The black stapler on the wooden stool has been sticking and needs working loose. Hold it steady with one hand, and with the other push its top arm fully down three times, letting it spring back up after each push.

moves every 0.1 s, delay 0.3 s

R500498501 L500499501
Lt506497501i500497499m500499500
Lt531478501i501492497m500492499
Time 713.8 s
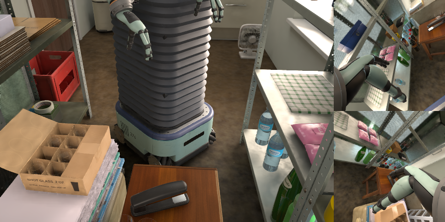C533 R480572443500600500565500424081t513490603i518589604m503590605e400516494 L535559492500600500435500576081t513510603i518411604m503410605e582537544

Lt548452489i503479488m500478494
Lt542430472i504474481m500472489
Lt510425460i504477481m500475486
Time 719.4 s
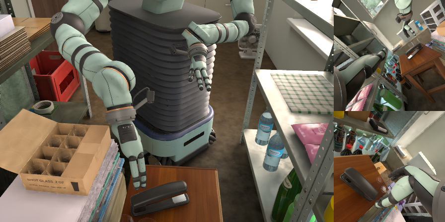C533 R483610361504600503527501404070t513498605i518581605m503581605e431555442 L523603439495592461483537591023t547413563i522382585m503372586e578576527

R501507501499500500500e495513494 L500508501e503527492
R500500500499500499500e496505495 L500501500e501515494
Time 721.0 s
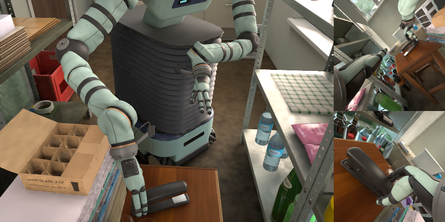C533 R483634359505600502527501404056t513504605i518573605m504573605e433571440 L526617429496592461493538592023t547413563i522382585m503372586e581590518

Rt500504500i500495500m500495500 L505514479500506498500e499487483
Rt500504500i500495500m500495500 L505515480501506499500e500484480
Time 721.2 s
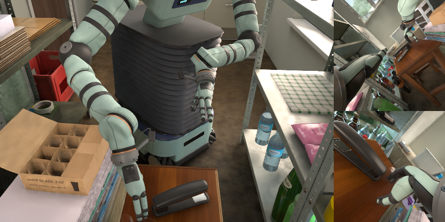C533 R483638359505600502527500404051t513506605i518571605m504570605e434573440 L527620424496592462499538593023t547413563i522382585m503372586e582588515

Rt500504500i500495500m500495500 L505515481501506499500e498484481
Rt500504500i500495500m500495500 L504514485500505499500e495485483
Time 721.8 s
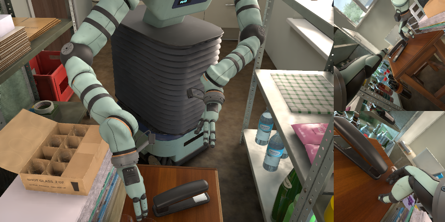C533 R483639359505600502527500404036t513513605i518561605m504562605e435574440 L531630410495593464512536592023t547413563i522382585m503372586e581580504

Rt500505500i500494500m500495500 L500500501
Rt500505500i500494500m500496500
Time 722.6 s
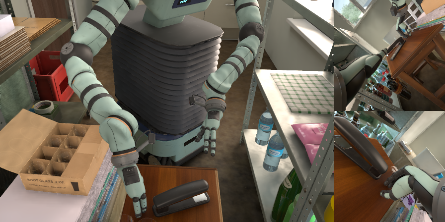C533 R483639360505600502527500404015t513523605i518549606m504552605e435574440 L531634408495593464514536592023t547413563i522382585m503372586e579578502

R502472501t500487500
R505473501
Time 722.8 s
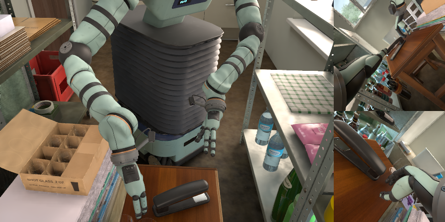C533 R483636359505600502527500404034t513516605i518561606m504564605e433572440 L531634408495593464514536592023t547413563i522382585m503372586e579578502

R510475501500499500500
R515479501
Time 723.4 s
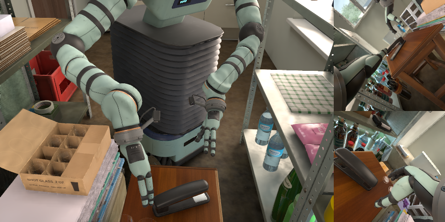C533 R487621359505600501528500404070t513498605i518580606m504581605e431566437 L531634408495593464514536592023t547413563i522382585m503372586e579578502

R508500501
hold
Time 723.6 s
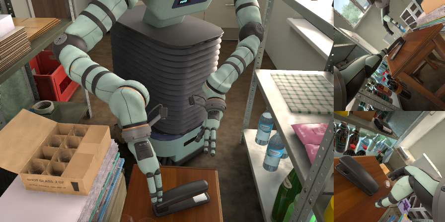C533 R493619359505600502530500405070t513498605i518580606m504581605e433566435 L531634408495593464514536592023t547413563i522382585m503372586e579578502

hold
R500498501
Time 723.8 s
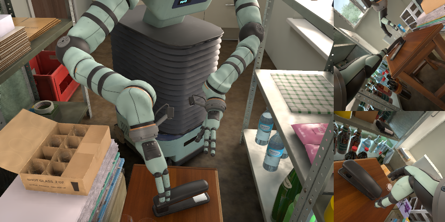C533 R496620359505600502531500405070t513498605i518580606m504581605e435568434 L531634408495593464514536592023t547413563i522382585m503372586e579578502

R500500501t500501500m500497500
R501509501t500503500i500497500m500495500
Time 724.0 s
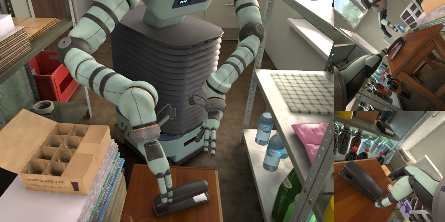C533 R497620359505600502531500405070t513498605i518580606m504581605e435568434 L531634408495593464514536592023t547413563i522382585m503372586e579578502

R502520500
R501527500t500503500m500495500
R501529501t500503500i500498500m500495500
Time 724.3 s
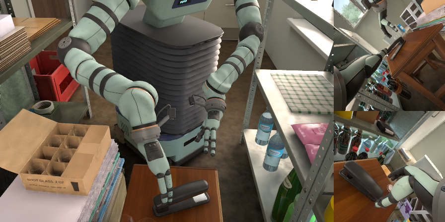C533 R497620359505600502531500405069t513498605i518580606m504580605e436568434 L531634408495593464514536592023t547413563i522382585m503372586e579578502

R501525501m500495500
R500520501t500503500i500498500m500495500
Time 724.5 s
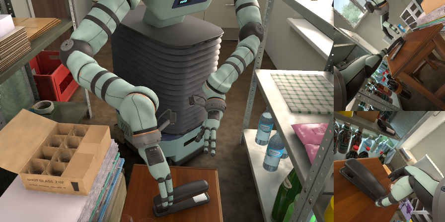C533 R497625359505600502531500405064t513500605i518578606m504577605e437570435 L531634408495593464514536592023t547413563i522382585m503372586e579578502

R500512501m500495500
R500507501t500503500i500498500m500495500
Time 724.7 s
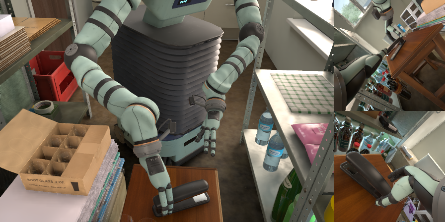C533 R497632359505600502531500405061t513502605i518577606m504574605e440573435 L531634408495593464514536592023t547413563i522382585m503372586e579578502

Rm500495500
Rt500503500i500498500m500495500
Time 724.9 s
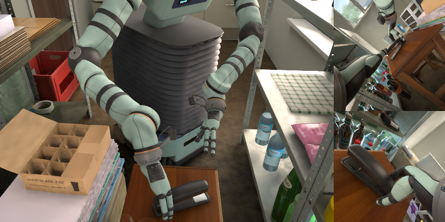C533 R497637359505600502531500405057t513503605i518576606m504571605e441575436 L531634408495593464514536592023t547413563i522382585m503372586e579578502

Rt500503500i500498500m500495500
Rm500495500
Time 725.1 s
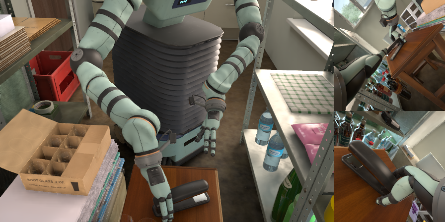C533 R497639359505600502531500405054t513505605i518575606m504568605e442576436 L531634408495593464514536592023t547413563i522382585m503372586e579578502

Rt500503500i500498500m500495500
Rt500503500m500495500
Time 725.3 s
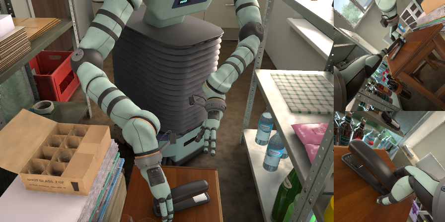C533 R497639359505600502531500405051t513506605i517574606m504565605e442576436 L531634408495593464514536592023t547413563i522382585m503372586e579578502

Rt500503500i500498500m499500500
Rt500504500i500498500
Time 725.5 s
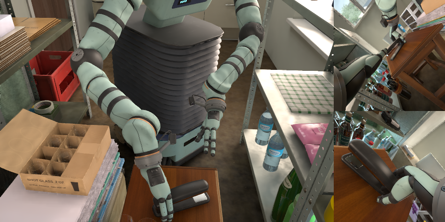C533 R497639359505600502531500405047t513508605i517573606m504563605e442576436 L531634408495593464514536592023t547413563i522382585m503372586e579578502

Rt500504500m500501500
Rt500504500i500497500
Rt500505499
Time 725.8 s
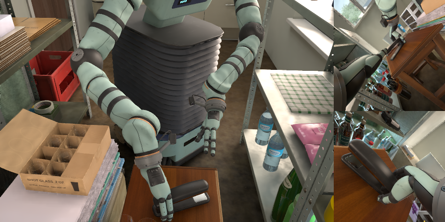C533 R497639359505600502531500405042t513511605i517571606m503561605e442576436 L531634408495593464514536592023t547413563i522382585m503372586e579578502

Rt499500499i500496499
Ri500495500
Ri500495500
Ri500495500
Ri500494500
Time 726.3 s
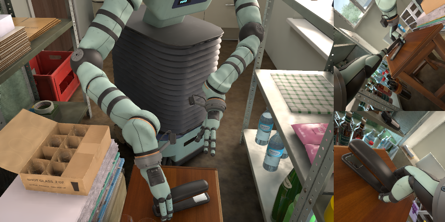C533 R497639359505600502531500405038t513514605i517567606m504562605e442576436 L531634408495593464514536592023t547413563i522382585m503372586e579578502

Ri500494500
Ri500499500
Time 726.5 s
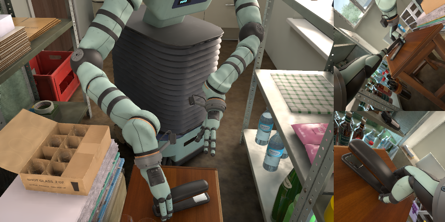C533 R497639359505600502531500405037t513513604i517564606m504562605e442576436 L531634408495593464514536592023t547413563i522382585m503372586e579578502

Rt501510499i500494498m500497499
Rt502522496i500487496m500493498
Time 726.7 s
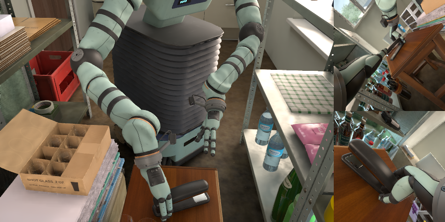C533 R497639359505600502531500405036t512513604i517561606m504561605e442576436 L531634408495593464514536592023t547413563i522382585m503372586e579578502

Rt503530492i500480494m500490497
hold
R500499501t502529491i499480494m500489497
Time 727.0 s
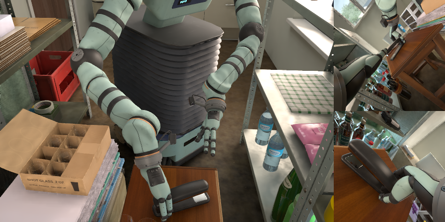C533 R497639359505600502531500405033t513514604i517560605m504561605e442576436 L531634408495593464514536592023t547413563i522382585m503372586e579578502

R501499504
R503499509
R505499515i499480493
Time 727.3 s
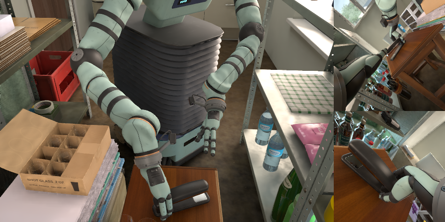C533 R497639359505600502531500405031t513516604i518559605m503560605e442576436 L531634408495593464514536592023t547413563i522382585m503372586e579578502

R507499520
R509500523
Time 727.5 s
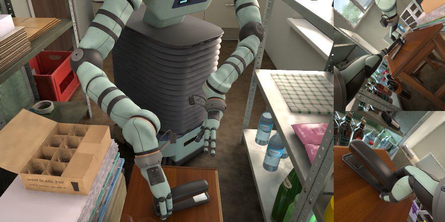C533 R497639360505600502531500405030t512517604i518559605m503560605e442576437 L531634408495593464514536592023t547413563i522382585m503372586e579578502

R510500525
R509500527
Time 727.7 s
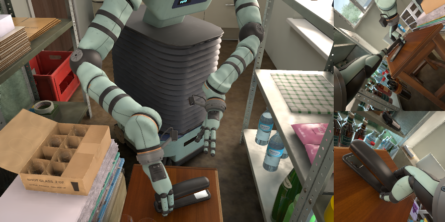C533 R499639363504600501531500405030t512517604i517559605m503560605e441577438 L531634408495593464514536592023t547413563i522382585m503372586e579578502

R509499527
R509499524
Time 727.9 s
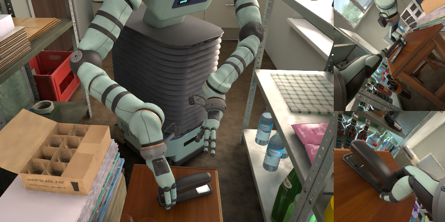C533 R501639368504600501531500405030t512517604i517559605m503560605e440579441 L531634408495593464514536592023t547413563i522382585m503372586e579578502

R508500521
R506500516
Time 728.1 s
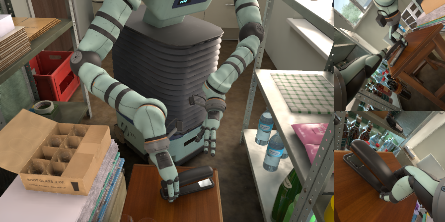C533 R502639373504600501531500405030t512517604i517559605m503560605e439580444 L531634408495593464514536592023t547413563i522382585m503372586e579578502

R504500512
R503500508
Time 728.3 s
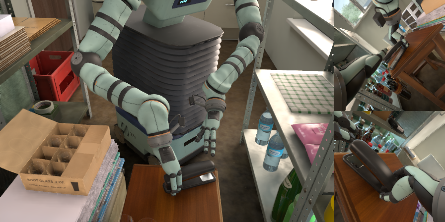C533 R504639378504600501531500405030t512517604i517559605m503560605e439582446 L531634408495593464514536592023t547413563i522382585m503372586e579578502

hold
hold
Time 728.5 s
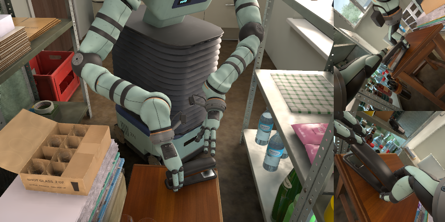C533 R505639380505600501531500405030t512517604i517559605m503560605e439583448 L531634408495593464514536592023t547413563i522382585m503372586e579578502

L500504499e494497496
L500510497e489495494
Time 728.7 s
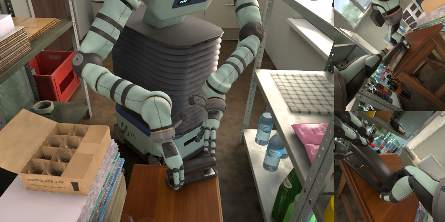C533 R506639381504600501531500405030t512517604i516559605m503560605e439584449 L531634408495593464514536592023t547413563i522382585m503372586e579578502

L500514498e485496495
L501516500e483498497
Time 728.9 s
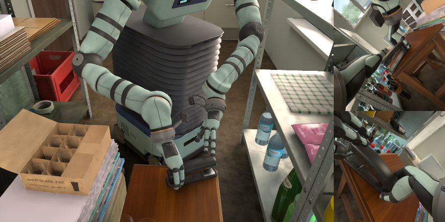C533 R506639381504600501531500405030t512517604i516559605m503560605e439584449 L531635408495593464514536592023t547413563i522382585m503372586e579578502

L500516501i501498497
L500514501
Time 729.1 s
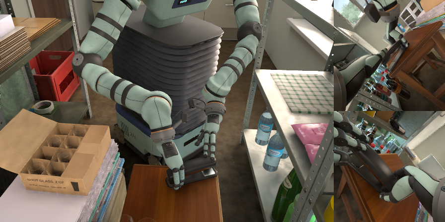C533 R506639381504600501531500405030t512517604i516559605m503560605e439584449 L531638407495593464514536592024t547413563i522382584m503372586e576577501

L500511501i503499498
Li503501501
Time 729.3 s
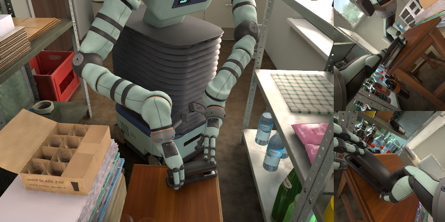C533 R506639381504600501531500405030t512517604i516559605m503560605e439584449 L532642407495593463514537592025t547413563i521380582m503372586e573576500

L500498501i503504503m501502503
L500489501i504504503m501503504
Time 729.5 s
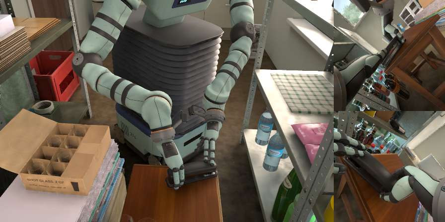C533 R506639382504600501531500405030t512517604i516559605m503560605e439584449 L531644407495592462514538591027t547413563i520377578m503369583e570577501

L500482501i503504503m501503504
L500479501i503502501
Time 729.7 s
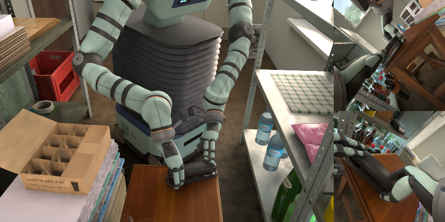C533 R506639382504600501531500405030t512517604i516559605m503560605e439584449 L531644407495592461514539591028t547413563i521376577m503368582e569578501

L500483501i502502499m500502502
L500490502m499500500
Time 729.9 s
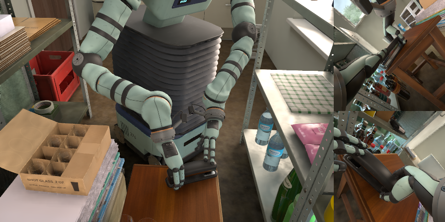C533 R506639381504600501531500405030t512517604i516559605m503560605e439584449 L531641407495592462514538591026t547413563i522379581m504370584e572577501

L500497501i499499498
L501505501i498499500m500499499
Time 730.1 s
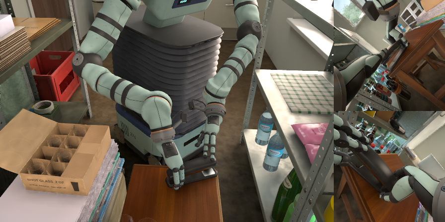C533 R506639382504600501531500405030t512517604i516559605m503560605e439584449 L531637407495593463514537592024t547413563i524381583m504372586e576576500

L500511501
L500514501i499500500
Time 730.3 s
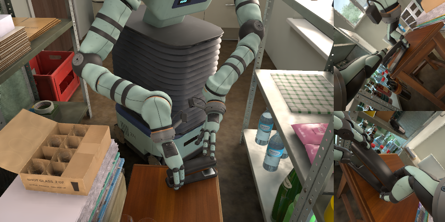C533 R506639382504600501531500405030t512517604i516559605m503560605e439584449 L531636407495593464514537592024t547413563i525382582m504372586e578575499

L500515501i500500501m500500499
L500515502
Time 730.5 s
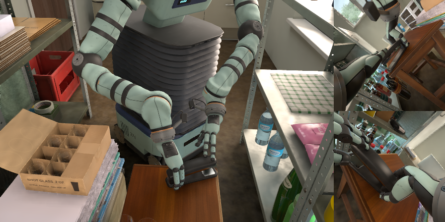C533 R506639382504600502531500405030t512517604i516559605m503560605e439584449 L531638407495593464514536592025t547413563i523380581m503371586e577575499

L500511502m501501501
Li501503504m501501502
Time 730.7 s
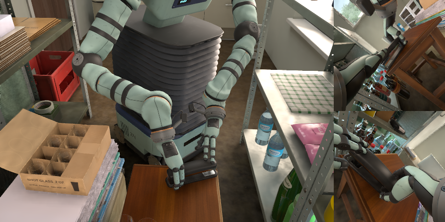C533 R506639382504600501531500405030t512517604i516559605m503560605e439584449 L532642407495593464514537592026t547413563i522379580m503370585e573576500

L500497501e503493493
L500488500i501505507m502504505
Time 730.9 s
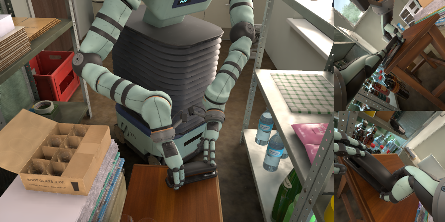C533 R506639382504600501531500405030t512517604i516559605m503560605e439584449 L531644407495593463514538592029t547413563i522375576m503368581e570577501

Rt501528491m501489496 L500481501m502504505
L500479502i501504505m501504505
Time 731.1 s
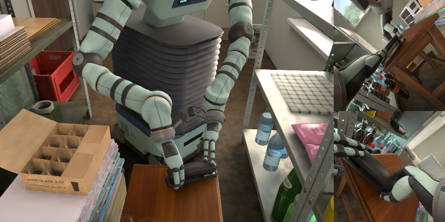C533 R506639382504600501531500405030t512517604i516559605m503560605e439584449 L531644407495592462514538591029t547413563i522375576m503367581e569578501

L500483502i501504504m501504504
L500490501i500501500m500503503
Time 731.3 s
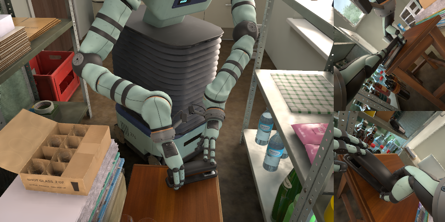C533 R506639382504600502531500405030t512517604i516559605m503560605e439584449 L531641407495593463514538592027t547413563i522378579m504370584e572576500

L500498501m499499499
L500505501i499498498
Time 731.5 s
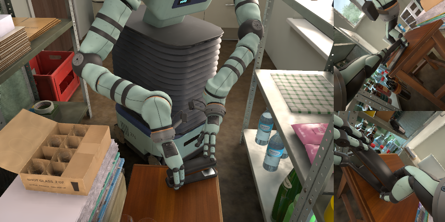C533 R506639382504600502531500405030t512517604i516559605m503560605e439584449 L531637407495593463514537592024t547413563i523380582m504372587e576574499

L501511501m499498498
L500514501
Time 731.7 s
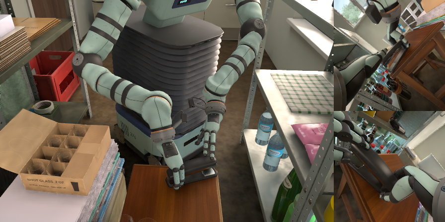C533 R506639382504600502531500405030t512517604i516559605m503560605e439584449 L531636407495593464514536592023t547413563i523381583m505374588e578573498

R500500501 L500515501m500500499
L500514502i500501501
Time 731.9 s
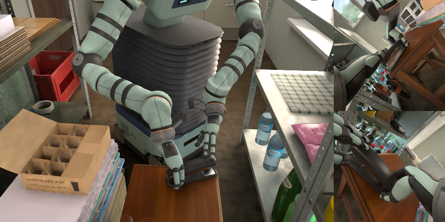C533 R506639382504600502531500405030t512517604i516559605m503560605e439584449 L531638407495593464514536592025t547413563i523380581m504371586e577574498

L500510502m501501501
L500506502i502503504m501501502
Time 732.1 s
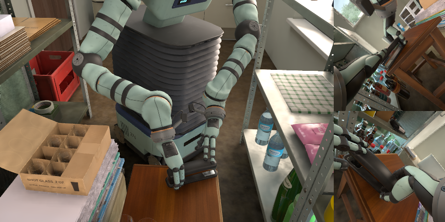C533 R506639382504600502531500405030t512517604i516559605m503560605e439584449 L531642407495593464514537592026t547413563i522378580m503370585e574575499

L500497501i502504505m502504505
L500488500m502505507
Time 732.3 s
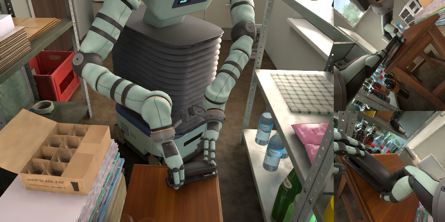C533 R506639382504600502531500405030t512517604i516559605m503560605e439584449 L531644407495593463514538592028t546413563i521376576m502368582e570576500

L500481501i502505506
L500479502i502505506m501504505
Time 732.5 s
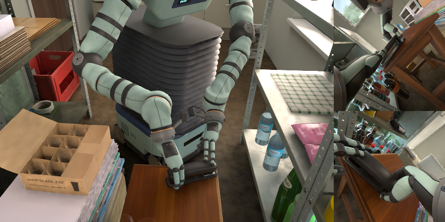C533 R506639382504600502531500405030t512517604i516559605m503560605e439584449 L532644407495592462514538591029t546413563i521375575m503367581e569577500

L500481501i501505505m501502503e512496498
L500486501i499502502m500502502e506501502
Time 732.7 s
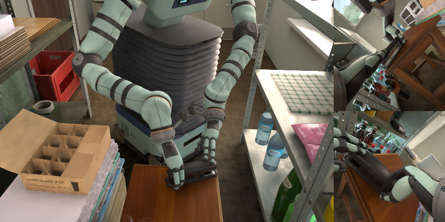C533 R506639382504600502531500405030t512517604i516559605m503560605e439584449 L531641407495593463514538592027t546413563i523377578m504369584e572576500

L500491501i499499499m499500499e502501501
Li499497498m499499499
